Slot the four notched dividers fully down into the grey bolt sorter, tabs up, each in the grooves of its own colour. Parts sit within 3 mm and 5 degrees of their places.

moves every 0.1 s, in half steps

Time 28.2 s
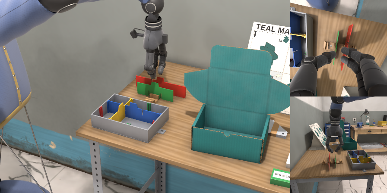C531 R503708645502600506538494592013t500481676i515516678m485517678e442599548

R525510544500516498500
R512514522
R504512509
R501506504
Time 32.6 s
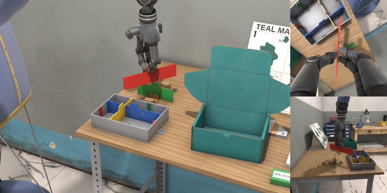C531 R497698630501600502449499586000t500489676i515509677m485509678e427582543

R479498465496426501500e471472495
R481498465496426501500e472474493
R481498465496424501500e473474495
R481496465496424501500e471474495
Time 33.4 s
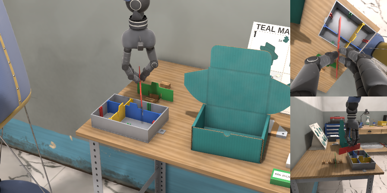C531 R488698613499600498401499487000t500489676i515509677m485509678e413569541

R479496465496426503500
R481496465499426504500
R480498461499426504500
R475500452499426504500e479494474
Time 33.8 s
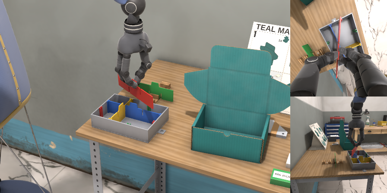C531 R484698604498600496424496435000t500489676i515509677m485509678e406564540

R471500446499432504500e484510450
R474514450498450502500e499524443
R481526463498470502500e506524456
R489526484
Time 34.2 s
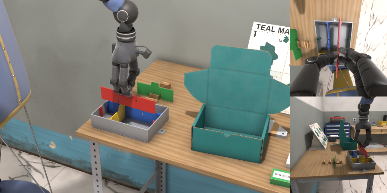C531 R479701593497600495455494411000t500489676i515509677m485509678e404567529

R496518499498498500500
R498510502
R498506502
hold
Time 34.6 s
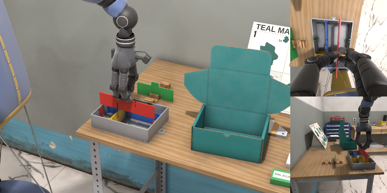C531 R479704593497600494455494411000t500489676i515509677m485509678e405569529

hold
hold
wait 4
R496498503498498500500
R494500503494498501500
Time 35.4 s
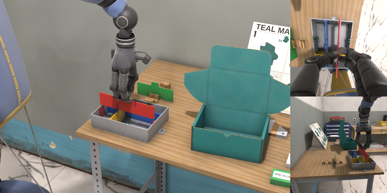C531 R478704593497600494456493410000t500489676i515509677m485509678e405569529

hold
R498502502
R498504500
R498506502
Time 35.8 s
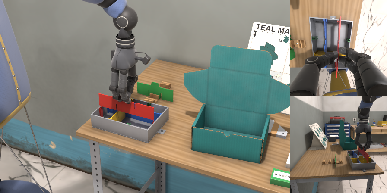C531 R478705593496600492456491411000t500489676i515509677m485509678e406568531

R498506502
R498506502
R500504502500500502500
R500504502
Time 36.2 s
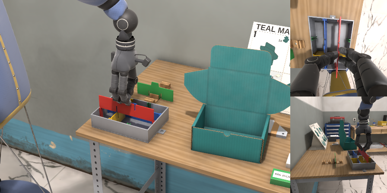C531 R478707593496600492456491411000t500489676i515509677m485509678e407569531

R502502500
R502502500
R500504502
R499508504500500498500
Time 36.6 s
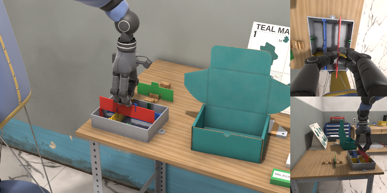C531 R479708592495600492456491411000t500489676i515509677m485509678e408570531

R497512505
R494514503500500498500
R496516503
R498516502
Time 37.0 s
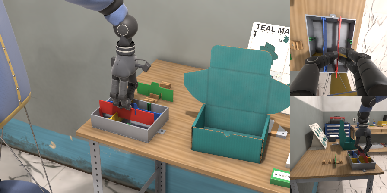C531 R478712593497600492456491411000t500489676i515509677m485509678e410572530

R498518502
R498518502
R498516502e511508504
R498514502
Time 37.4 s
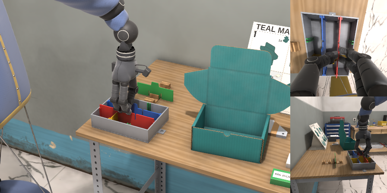C531 R478717592497600492456491411000t500489676i515509677m485509678e412574530

R499510504
R498508502
R498504502
R498502502
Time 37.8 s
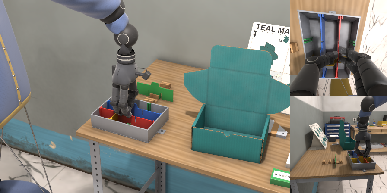C531 R478719593497600492456491411000t500489676i515509677m485509678e413575530

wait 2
Rt500509496i500493497m500493497
Rt500501500i500499500m500499500
Rt500498500i500501500m500501500
Rt500497500i500503500m500503500
Rt500496500i500504500m500504500
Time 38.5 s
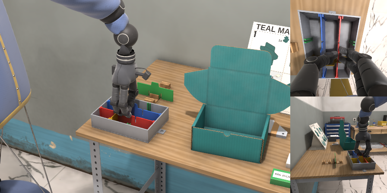C531 R478719593497600492456491411001t500487676i515511678m485510678e414575530

Rt500495500i500506500m500507500
Rm500505500
hold
hold
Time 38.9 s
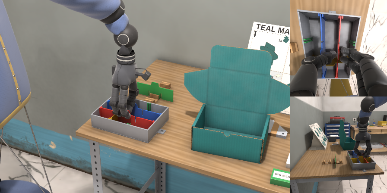C531 R478719593497600492456491411012t500482676i515516678m485516678e414575530

hold
R500490502
R498474502
R505458515
R515444536
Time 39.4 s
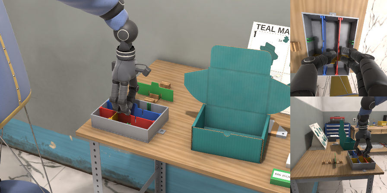C531 R479714594497600492456492410012t500482676i515517678m485517678e412573531

R528450564
R542474592500500500500e536500573
R551494606e551512586
R552500610502500500500e553520584
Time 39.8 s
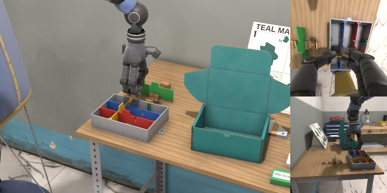C531 R487708612497600492456491410012t500482676i515517678m485517678e418572546

R549498609e550522580
R548496605e546524581
R543500596502500498500e540524574
R535506575e532524559
